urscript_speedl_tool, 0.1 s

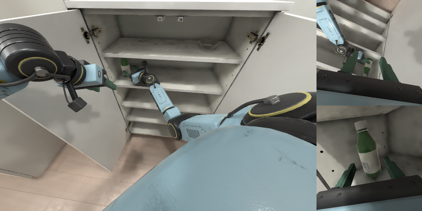R -188 350 644, -75 0 66, 66 0 75, 73. L -198 240 314, 12 80 59, -99 14 2, 56. Camera 1145, 0 73 68, 100 0 0

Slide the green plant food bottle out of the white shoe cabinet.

speedl(in_tool([-0.003, 0.000, 0.090, 0.00, 0.00, 0.00]), a=5) # right
rq_move(87) # right
speedl(in_tool([0.000, 0.000, 0.000, 0.00, 0.04, 0.17]), a=5) # left
rq_move(126) # left
